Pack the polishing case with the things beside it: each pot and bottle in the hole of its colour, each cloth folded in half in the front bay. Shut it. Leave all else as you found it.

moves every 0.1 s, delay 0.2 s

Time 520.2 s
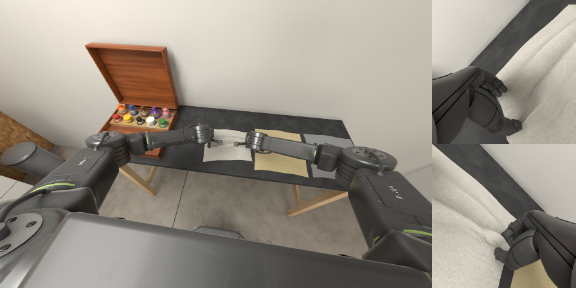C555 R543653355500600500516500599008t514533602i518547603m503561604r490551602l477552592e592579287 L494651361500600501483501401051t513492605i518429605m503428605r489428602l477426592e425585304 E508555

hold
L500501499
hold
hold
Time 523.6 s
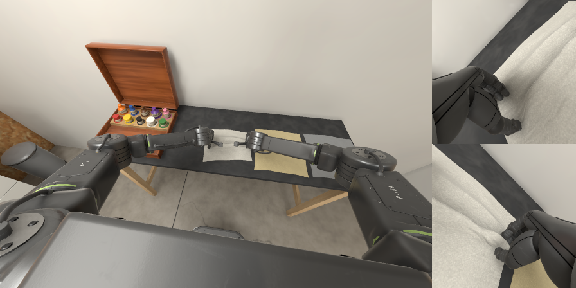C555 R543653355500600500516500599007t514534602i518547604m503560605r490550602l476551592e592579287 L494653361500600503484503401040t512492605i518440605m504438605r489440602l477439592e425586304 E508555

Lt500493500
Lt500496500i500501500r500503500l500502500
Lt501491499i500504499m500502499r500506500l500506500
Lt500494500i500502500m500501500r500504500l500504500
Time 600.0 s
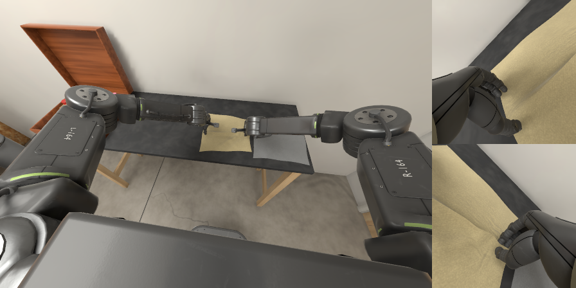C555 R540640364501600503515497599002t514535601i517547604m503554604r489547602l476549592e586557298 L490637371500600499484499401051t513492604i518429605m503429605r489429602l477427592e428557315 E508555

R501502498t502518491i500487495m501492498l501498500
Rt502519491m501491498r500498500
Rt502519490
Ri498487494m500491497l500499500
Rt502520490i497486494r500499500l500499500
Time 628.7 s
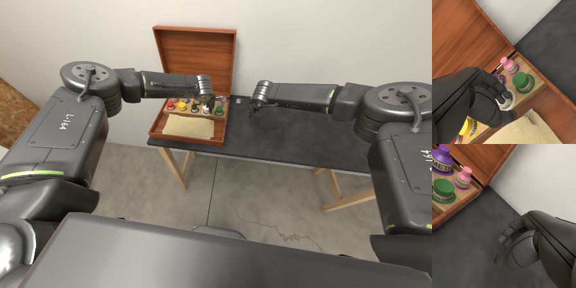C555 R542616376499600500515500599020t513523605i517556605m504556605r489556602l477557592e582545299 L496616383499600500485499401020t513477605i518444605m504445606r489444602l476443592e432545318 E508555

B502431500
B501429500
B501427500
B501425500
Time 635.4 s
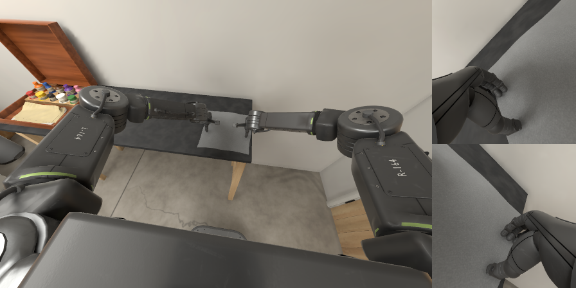C555 R541640369500600500517500598050t513508605i517571605m504571605r489571602l477573591e583558298 L491640378500600500483500401050t513492605i518429605m504430605r489429602l476428592e433559317 E508555

R500504499
R500503499m500500501
Ri501500500 Lt500502500
Rt500501500
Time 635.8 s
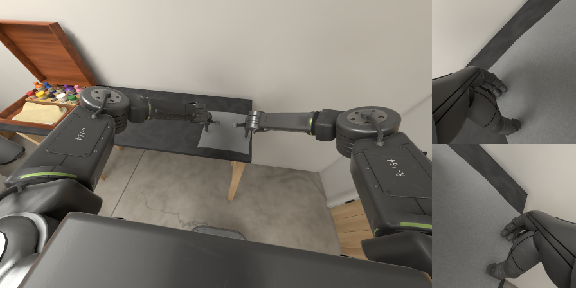C555 R541640370500600500517500598050t512508605i517571605m503571605r489571602l477573591e583558299 L491640378500600500483500401049t512491604i518429605m503429605r489429602l476428592e433559317 E508555

Lt501502500
Lm500500501
hold
Ri499500500 Lt501502500
Lt501502500
Rt500506500i500494500m500495500r500494500l500493500 Lt500495500i500506500m500505500r500506500l500505500
Rt500511500i500489500m500489500r500489500l500488500 Lt500489500i500512500m500511500r500511500l500511500
Rt500512500i500488500m500488500r500489500 Lt500488500i500511500m500512500r500511500l500511500
Rt500511500i500495500m500501500r500495500 Lt501496500i499500500m500501500r500503500l500503500
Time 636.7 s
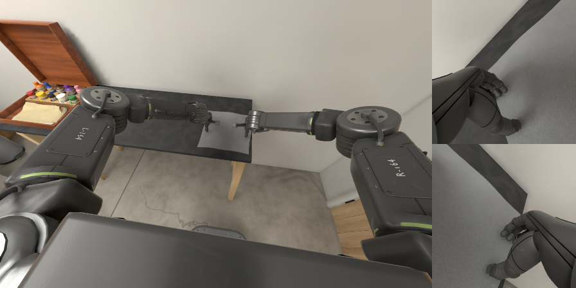C555 R541640370500600500517500598049t512508605i518568605m503570605r489568602l477568592e583558299 L491640378500600500483501401047t512491604i518433605m503430605r489432602l476431592e433559317 E508555

R501503499t501501500m500499500r500496500l500498500 Lt501492499i500501500m500502500r500502500l501502500
R501502499t501506499i500495499m500498500r500496500l500497500 Lt501487498i500504499m500504499r500502500l501502500
Rt501511498i500492498m500495499 L500502500
R500503499t501513498 Lt501490498i500505499r500503500l500502500
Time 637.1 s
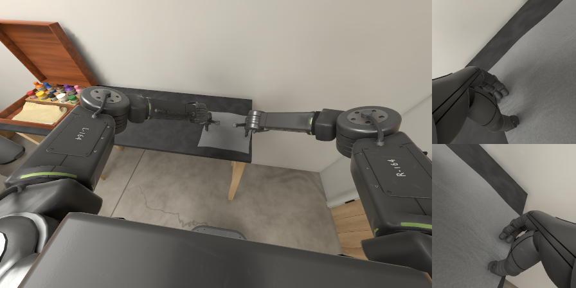C555 R541640370500600500517500598039t512512605i518563606m503565605r489559602l477560591e583558299 L491640378500600500483500402035t512484604i517438605m503434605r489439602l477438592e433559317 E508555

Rt501511498i500494499m500495499r500498500l500498500 L499502499t501493499i500504500m500505500r500503500l500503500
Rm500496500r500498500l500498500 Lt500496499m500505500r500503500
Rt501509499i500497500m500496500r500498500l500498500 Lt500497500i500503500m500506500r500503500l500503500
Rt500507499i500497500m500495500r500497500l500498500 L499503498m500507500
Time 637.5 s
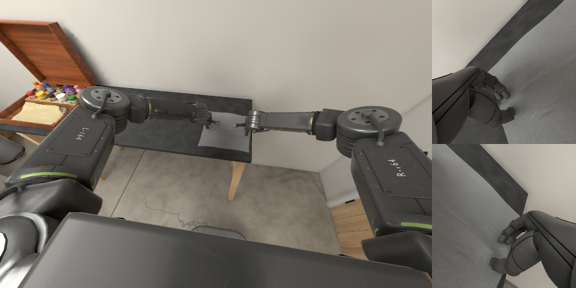C555 R541640369500600500517500599026t513519604i518554604m503562604r489556602l477557591e583558299 L491640378500600500483500402019t513472603i518445604m503436605r489443602l477442592e433559317 E508555

Ri500497500m500495500r500497500l500497500 Lt500498500i500502500r500502500l500502500
Rt500505499i500497500m500495500r500497500l500497500 Lt500499500r500502500l500502500
Rm500494500l500497500 L499503497t500501500r500502500l500502500
R500503498t500501500r500498500 Lt499503501i500499500r500502500l500502500
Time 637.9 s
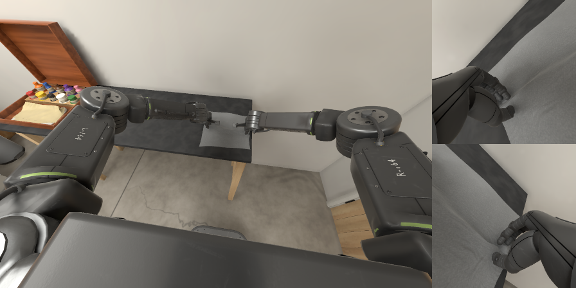C555 R541640370500600501517499598017t514526603i518551604m503560605r489552602l477554592e583558299 L491640378500600501483501402015t514470603i517447604m503437605r489446602l477444592e433559317 E508555

Rt499498501i500500501r500498500l500498500 Lt499504501
Rt499497501r500498500 Lt499504501
Rt499497501i500501501r500498500l500498500 Lt500503501i500499501
Rr500498500 Lt500503501
Rt500498501 Li500499500
Lr500501500l500501500
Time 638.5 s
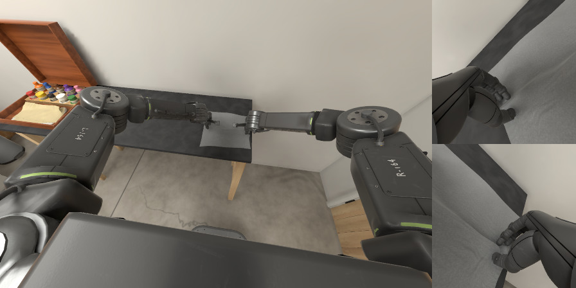C555 R541640370500600501517499598017t513525603i518550605m503559605r489549602l476551592e583558299 L491640378500600501483501402020t513474604i518446605m503437605r489448602l477447592e433559317 E508555

Rm500495500l500499500
Rr500499500
hold
Rt500497500i500502500m500497500r500502500l500502501 Lt500502500
R500503496t499491501i500511501m500504501r500510501l500509502
Rt499485500i500519500m500511500r500520501l500520501
R500503495500500500500t500484500i500520500m500513500r500522500l501521499
Rt500484500i500518500m500513500l501513499
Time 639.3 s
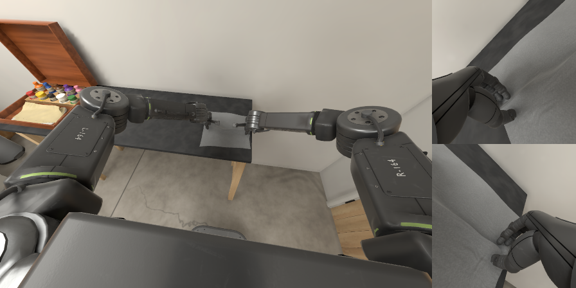C555 R541640370500600501517499598022t513522604i518553605m503560605r489551603l476553593e583558299 L491640378500600501483501402022t513476604i518445605m503437605r489449602l477448592e433559317 E508555

R500503497t500486500i500514499m500511500r500508499l501506499
R500503497t500487500i500509499m500508500l500503499 Lm500505500
R500503495t500487500i500500499m500506500
R500503495501500500500t500487499i500496501
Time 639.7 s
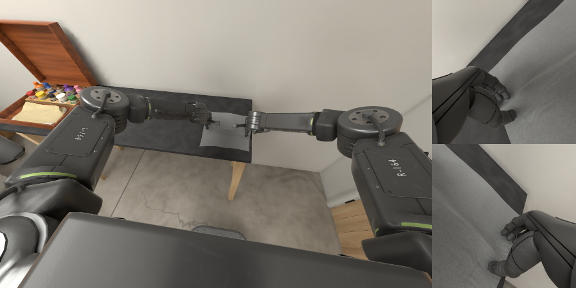C555 R541640369500600501517499598049t513512604i518575605m503572605r489572603l477573592e583558298 L491640378500600501483501402022t513476604i518445605m503438605r489449602l477448592e433559317 E508555

Rt501487499i500496501m500502500
Rm500499500
Rt500499500i500498500m500499500r500497500l500500499
Rt500507500i500496500m500498500l500500499
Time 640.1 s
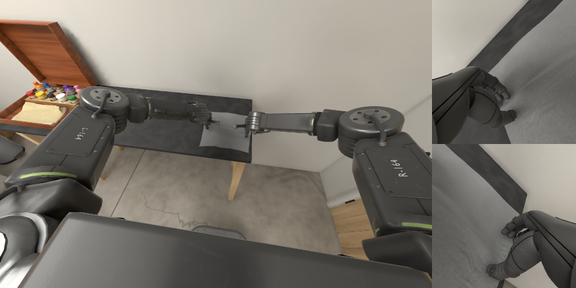C555 R541640368500600501517499598056t513507604i518574605m503578605r489573602l477572593e584558298 L491640378500600501483501402022t513477604i518445605m503438605r489449602l477448592e433559317 E508555

Rt500511500i500494500m500497500
Rt500511500i500494500m500496500r500497500l499501499
Rt500508500m500496500r500496500l499500499
Rt500506500m500497500r500496500l499499498
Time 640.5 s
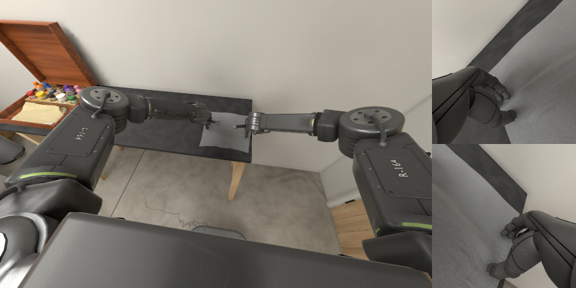C555 R541640368500600501517499598051t513509604i517570606m503576605r489571602l478569593e584558298 L491640378500600501483501402022t513477604i518445605m503438606r489449602l477448592e433559317 E508555

Rr500496500l499499498
Rt500504500
R500502500i500501500l500500499
R500501500t500503500
